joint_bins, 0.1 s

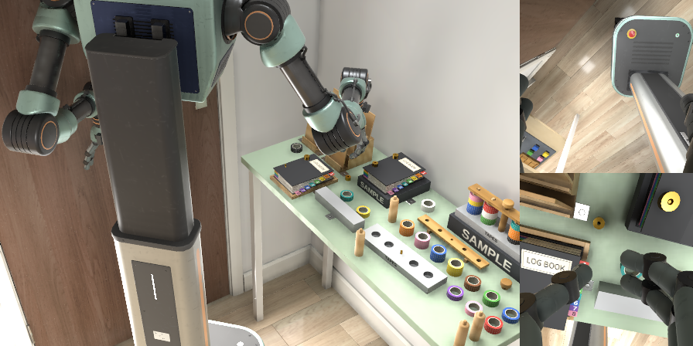R joints -4 32 95 32 -90 120, 398 -410 127, 0 0 -100, -45 -89 0, 24, tips 0 -21 145, 12 20 147, -12 20 147. L joints -53 1 136 0 -83 90, 140 242 139, -1 1 -100, -2 -100 -1, 126, tips 0 75 145, 12 -74 147, -12 -74 147. Torso joints 911. Base. Camera -1226 -571 1206, 78 21 -58, 25 -97 -2

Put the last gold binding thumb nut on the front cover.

131 126 126 126 127 89 49 128 128 128 128 128 128 128 128 128 128 128 128 128 128 128 255 128 128 128 128 128 128 128 128 128 128 128 128 128
